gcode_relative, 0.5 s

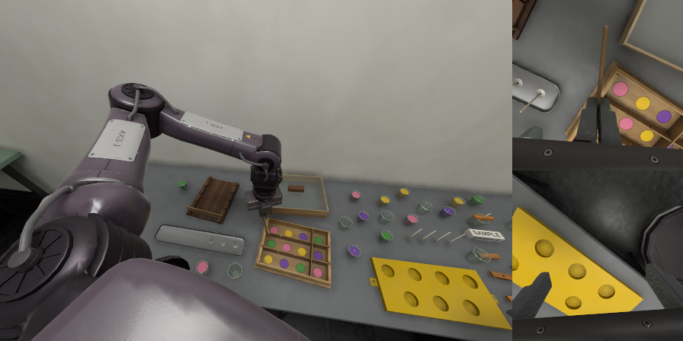R 439 -425 1015, 0 0 -100, -93 36 0, 110. L 425 208 987, 3 3 -100, 72 -70 0, 2. Base. Head 32 46. Camera 124 42 1565, 58 37 -73, 54 -84 0

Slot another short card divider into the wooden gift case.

T1 G91 G1 X-0.1 Y-0.4 Z-0.1
T2 G91 G1 X-3.4 Y-90.1 Z-3.4 A0.4 B-0.7 C-19.7 S0.2
